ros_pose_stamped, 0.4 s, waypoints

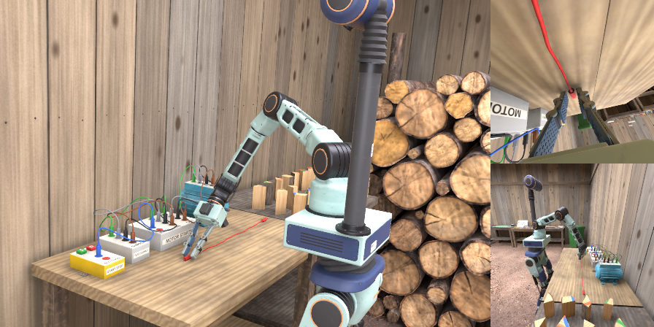R 497 31 24, -1 71 -70, -100 -2 -1, 23. Base. Camera -438 1335 646, 49 -85 -19, -86 -51 6
pose: {position: {x: 0.4968, y: 0.0306, z: 0.0237}, orientation: {x: -0.662, y: 0.642, z: 0.272, w: 0.274}}
gripper: {position: 0.0228}
base: {forward: 0.0000, left: 0.0000, turn_left: 0.000}

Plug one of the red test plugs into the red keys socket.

pose: {position: {x: 0.4969, y: 0.0304, z: 0.0236}, orientation: {x: -0.663, y: 0.642, z: 0.270, w: 0.275}}
gripper: {position: 0.0068}
base: {forward: 0.0001, left: 0.0001, turn_left: 0.000}
